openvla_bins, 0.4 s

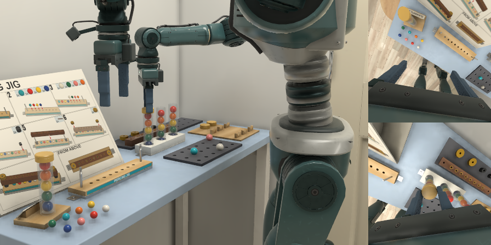R -109 -47 1463, 0 97 23, -20 -22 95, 37. L -150 -58 1043, 0 97 23, 20 -22 95, 110. Base. Camera 431, 0 -97 -23

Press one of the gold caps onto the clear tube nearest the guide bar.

128 126 128 128 128 128 60 128 128 128 128 128 128 255 128 128 128
